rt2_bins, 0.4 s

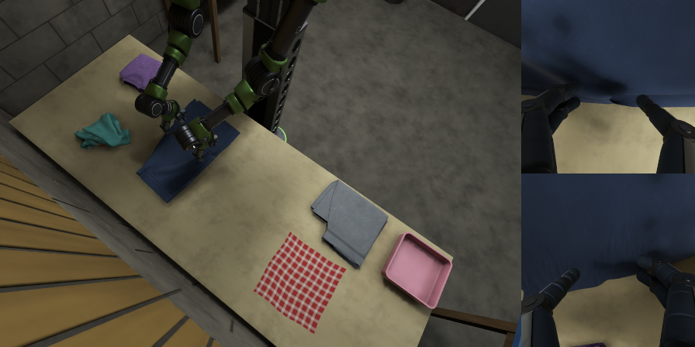R 409 -143 58, 0 0 -100, 100 -6 0, 76, tips 0 -47 145, 12 46 146, -12 46 146. L 420 55 58, 0 0 -100, -100 5 0, 75, tips 0 47 146, 12 -46 147, -12 -45 147. Base. Camera 729 473 1113, -33 -14 -93, -59 80 8

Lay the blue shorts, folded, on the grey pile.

0 129 130 117 128 128 128 101 128 128 128 128 128 128 128 128 128 130 130 118 128 128 128 101 128 128 128 128 128 128 128 128 128 128 128 128
